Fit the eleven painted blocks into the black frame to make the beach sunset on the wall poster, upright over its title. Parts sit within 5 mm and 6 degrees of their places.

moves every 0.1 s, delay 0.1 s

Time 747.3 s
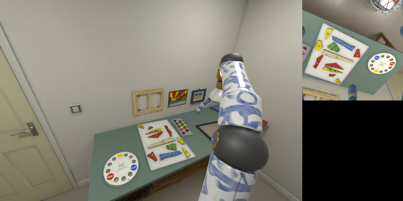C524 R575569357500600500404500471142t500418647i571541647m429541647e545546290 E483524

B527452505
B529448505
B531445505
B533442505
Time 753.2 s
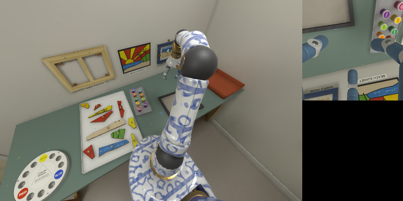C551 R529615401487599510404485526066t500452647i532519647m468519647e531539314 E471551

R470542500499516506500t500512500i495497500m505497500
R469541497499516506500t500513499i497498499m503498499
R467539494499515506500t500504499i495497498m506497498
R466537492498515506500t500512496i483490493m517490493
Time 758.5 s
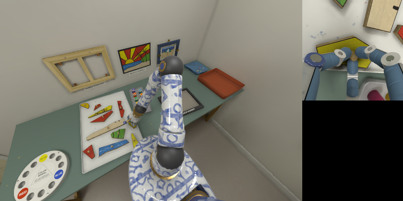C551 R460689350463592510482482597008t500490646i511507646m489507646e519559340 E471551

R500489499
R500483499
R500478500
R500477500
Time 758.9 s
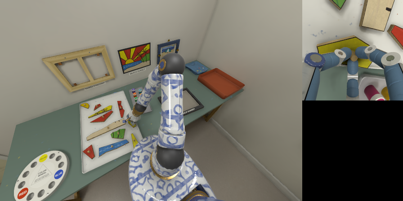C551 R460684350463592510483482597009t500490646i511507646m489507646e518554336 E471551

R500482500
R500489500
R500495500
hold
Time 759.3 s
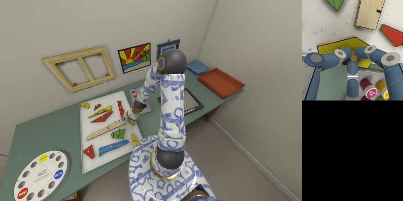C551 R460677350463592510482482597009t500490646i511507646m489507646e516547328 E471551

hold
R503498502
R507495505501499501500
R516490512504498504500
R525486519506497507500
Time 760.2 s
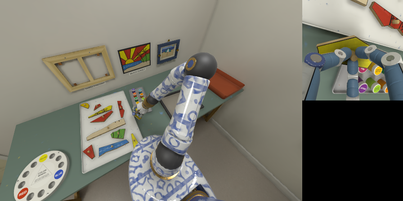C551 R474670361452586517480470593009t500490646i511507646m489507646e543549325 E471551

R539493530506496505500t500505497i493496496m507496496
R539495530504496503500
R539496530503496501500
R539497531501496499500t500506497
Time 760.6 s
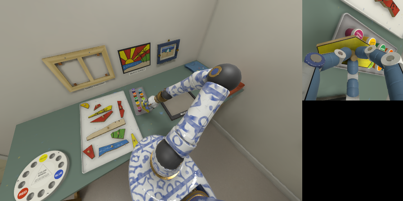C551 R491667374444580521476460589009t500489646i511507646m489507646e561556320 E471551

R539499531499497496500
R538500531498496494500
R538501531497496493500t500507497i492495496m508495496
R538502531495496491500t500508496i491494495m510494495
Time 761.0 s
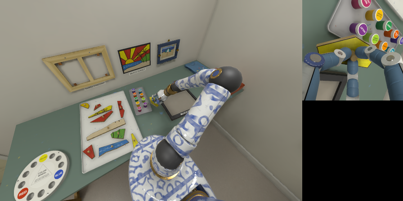C551 R509666388446583517469462587009t500489646i511507646m489507646e562558322 E471551

R537503530494496489500m510494494
R536503530493496488500i490494495
R532503527493497489500
R527503524494497490500
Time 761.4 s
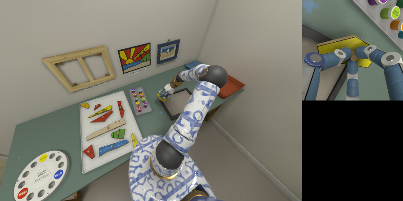C551 R526668400458591506459475588008t500489646i511506646m489506646e557563331 E471551

R517502516496498493500
R508501508498499496500
Rt500507497i492495496m508495496
R500500501t500506497i494496497m506496497
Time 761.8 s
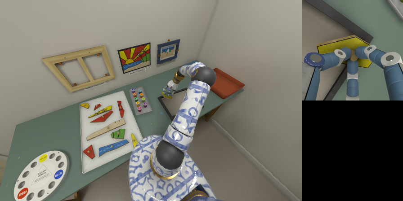C551 R534668407467594498454486587008t500489646i511506646m489506646e553569338 E471551

hold
R500500500
Rm507496496
R500504499500501500500
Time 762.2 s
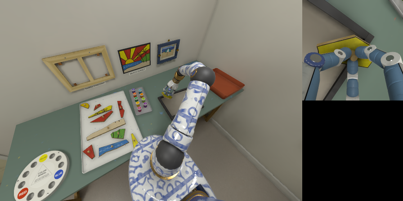C551 R535669408468595498453486587009t500489646i511506646m489506646e553569338 E471551

R500511498500501499500
R499522498500501498500
R499530497501501498500
R499526497
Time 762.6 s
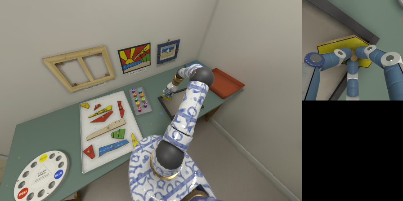C551 R534676407469595499455487588009t500489646i511506646m489507646e553571339 E471551

R500515497501500499500t500507497i492496496m508495496
R500507498500500499500t500506497i494497497m507495496
hold
Ri494496497
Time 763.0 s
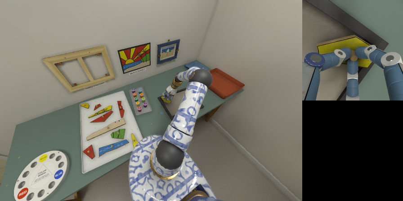C551 R534682406471596499455487588009t500489646i511506646m489506646e553574341 E471551

Rm507496496
hold
R500501500
R500502500501500499500
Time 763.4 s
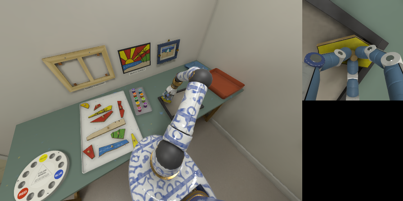C551 R534682406471596499455487588009t500489646i512506646m489507646e553574341 E471551

R500502500
R499502499
R499504499
R500504500
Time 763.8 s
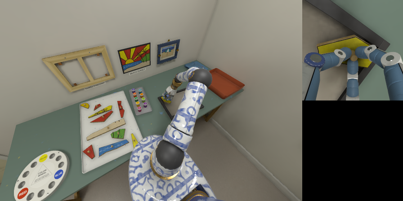C551 R534683406472596500455486588009t500489646i512506646m489507646e553574341 E471551

R500504500
R500505500
R499505501
R498504502
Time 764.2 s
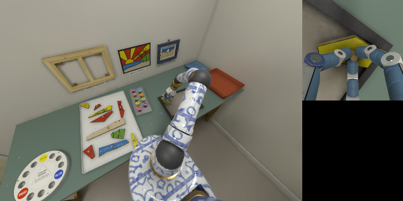C551 R534685406472596500455487588009t500489646i512506646m489507646e553575342 E471551

R498504502
R498503501
R498502501
hold
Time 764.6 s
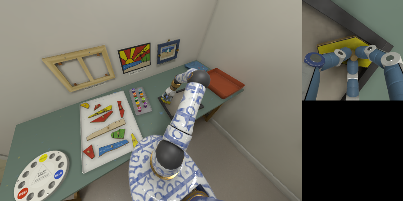C551 R533687407472596500455486588009t500489646i512506646m489506646e553577343 E471551

hold
R499500500500499500500t500505498i494497497m506496497
Rt500502499i498499499m502499499
Rt500499500i501500500m499500500
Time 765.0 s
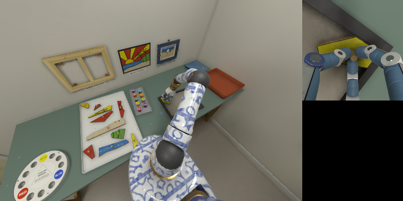C551 R533687407472596500454487588009t500489646i512506646m489506646e552577343 E471551

R500499500t500499500i501501500m499501500
R500498500t500498500i502501500m499501500
R500495500t500498500i502501500m498501500
R500484500t500493500i505503500m495503500
R499474500t500488500i510506500m490506500
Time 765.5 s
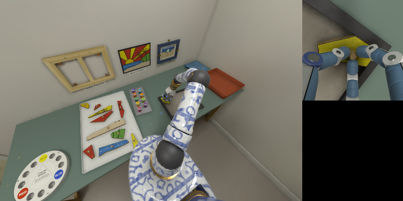C551 R533685407472596500454487588014t500486647i514508646m487507646e552576343 E471551

R496473500500501500500t500487500i510506500m490506500
R491478499
R478487498500502501500
R465495496500504501500
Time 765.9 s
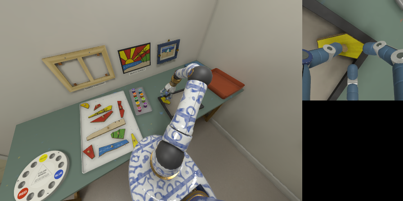C551 R530675407472596501455486588038t500473647i523513646m477513646e550569340 E471551

R456499496500506501500
R451500496500506501500
R448500495500506501500
R448499495500506501500
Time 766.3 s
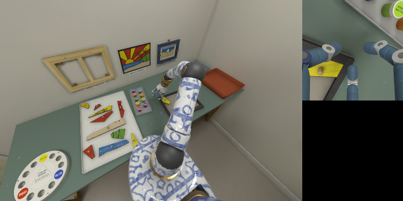C551 R510674405471596503463486592040t500472647i524514646m476514646e542565340 E471551

R448500494500506501500
R448500494500506501500
R448500494500506501500
R448499495500506501500
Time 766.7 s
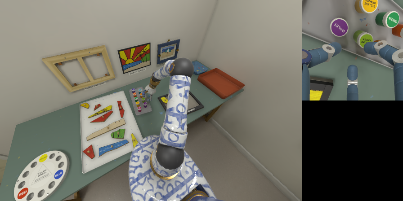C551 R487674403470595506472485595040t500472647i524514646m476514646e530562341 E471551

R448499495500506501500
R449500495500506501500
R448500495500506502500
R449500495501506502500
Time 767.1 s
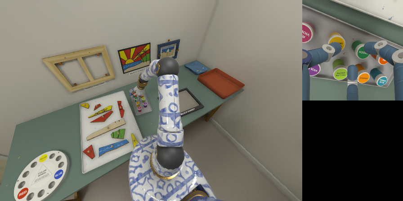C551 R465674400470595508481485597040t500472647i524514646m476514646e515561342 E471551

R449500495501506501500
R448500494500506501500
R448500494500506501500
R448500494501506501500
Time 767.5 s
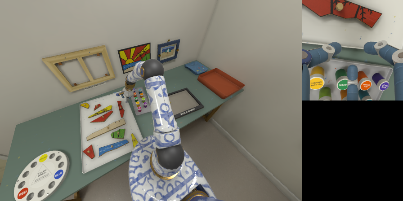C551 R442674398469594511490485598040t500472647i524514646m476514646e500563341 E471551

R448499495501506501500
R449500495501506501500
R448500495501506501500e466515492
R448500495501506501500
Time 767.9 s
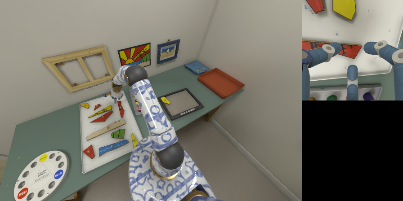C551 R419674396469594515499484599040t500472647i524514646m476514646e483567337 E471551

R448500495501506501500
R448500494501506501500
R448500494501506501500
R450500495501506501500
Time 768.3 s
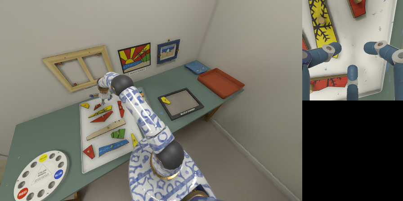C551 R396674394470594518509483598040t500472647i524514646m476514646e468576333 E471551

R455503496501505501500
R461507497501504502500
R475515498501503501500
R488520499
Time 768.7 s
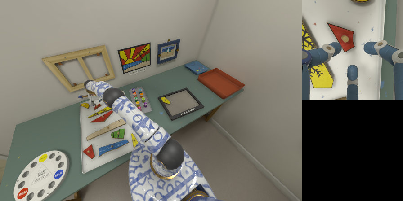C551 R378676392470593521516483597040t500472647i524514646m476514646e456591329 E471551

R496516500
R499510500500500501500
hold
hold
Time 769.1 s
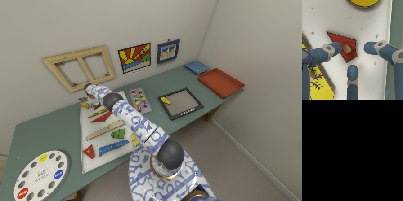C551 R376683392470593522517483597040t500472647i524514646m476514646e453599328 E471551

hold
R500503499t500505500i496498500m504498500
R499507499
R499511498500499500500t500505500
R499512498t500505500i496498500m504498500
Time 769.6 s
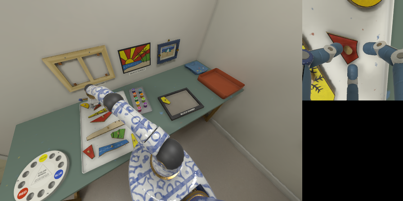C551 R375684391470593522517483597034t500476647i522513646m478513646e453600328 E471551

R499511499t500505500i496498500m504498500
R500509500t500505500i496498500m504498500
R500504500t500505500i496498500m504498500
R500503500t500504500i496498500m503498500
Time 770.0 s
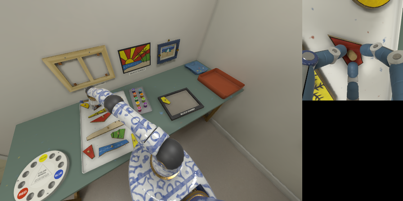C551 R375689391470593521516483597024t500482646i518510646m483511646e453603329 E471551

Rt500504500i496498500m503497500
Rt500504500i496498500
R500503501t500504501i496497500m502498501
Rt500503501i496497500m502498501
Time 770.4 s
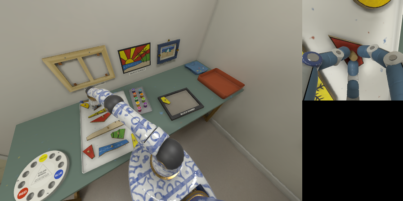C551 R375689391470593521516483597014t500487646i514508647m487508646e453604329 E471551

Rt500498501i496497500m500499501
Rt500502498i496498497m502498498
Rt500505497i492496495m506495496
Rt500509495i489494493m510494494
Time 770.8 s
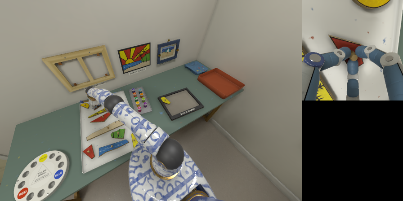C551 R375689391470593521516483597010t500489646i512507647m488507646e453604329 E471551

R501500500t500508496m509494495
R501497500
R500490500t500506497i492495495m507495496
R500483500t500504498i494496497m505496497
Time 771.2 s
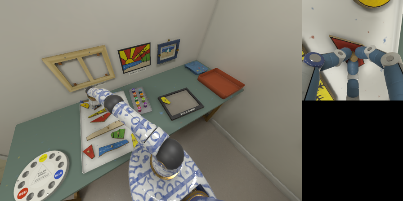C551 R375688391470593521516483597008t500490645i511506646m489507645e453603329 E471551

R500479500
R500479500t500505498
R500484500i494497497
R500489500
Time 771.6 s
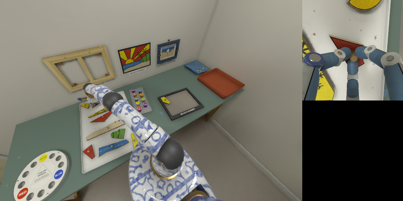C551 R375680391470593521516483597009t500489646i511506646m489507645e453598328 E471551

hold
hold
hold
hold
R503498500501501500500
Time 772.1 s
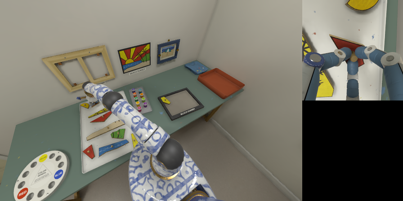C551 R375678391470593521516483597009t500489646i511507646m489507646e454596328 E471551

R507496500502502500500
R517492499504506501500
R527490498506510502500
R537488498508513502500
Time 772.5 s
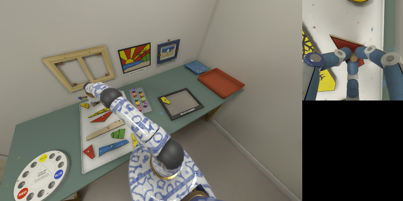C551 R380676391470591527522479595009t500489646i511507646m488507646e455588326 E471551

R542490499508515502500t500507497i493495496m507495496
R544493499508515503500t500507496i492494495m509494495
R544496499508515504500t500508496i491494495
R544498499507516504500
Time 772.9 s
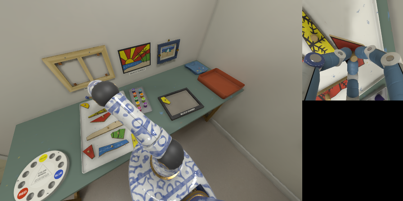C551 R398672391473585544543470585008t500490646i511506646m489507645e457570316 E471551

R544499499506516504500
R544500500506515504500
R544499500506515505500
R543499500505515505500
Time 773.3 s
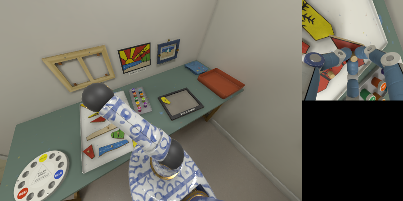C551 R418671391478579558564467570008t500490646i511506646m489507645e456563306 E471551

R543499500504515505500
R543500500503515506500
R544500500502515506500t500506497i493496497m507494496
R544500500501515506500i495496497m506495496
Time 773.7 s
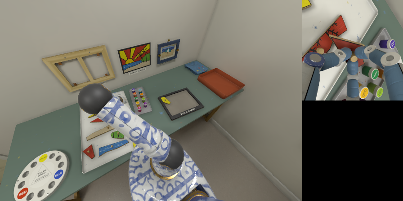C551 R437671391485574566580470552008t500490646i511506646m489507645e456561302 E471551

R543500500500515506500t500505498i495497498m505495497
R543499501499514506500e511492508
R543499501498514506500e514491511
R543500500497514505500
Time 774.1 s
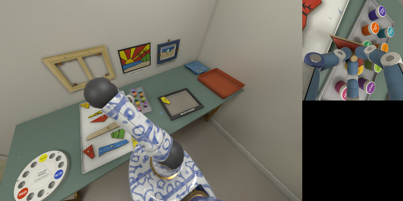C551 R456671392492573568592479533009t500489646i511506646m488507645e461557305 E471551

R543500501496514505500
R543501501495514505500
R543500501494515505500
R543500500493515505500
